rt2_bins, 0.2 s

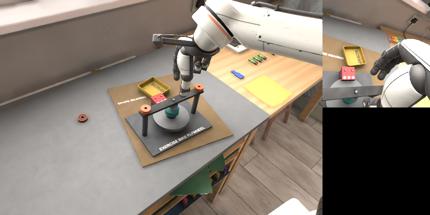R 571 117 182, -1 1 -100, 88 -47 -1, 55, tips 21 29 176, 33 105 178, 9 104 178, -14 57 94, -30 55 84. Base. Camera 125 488 641, 59 -40 -70, -50 -86 7

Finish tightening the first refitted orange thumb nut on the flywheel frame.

0 130 102 127 127 128 156 152 128 128 128 128 128 128 128 128 128 128 128 128 128 128 128 128 128 128
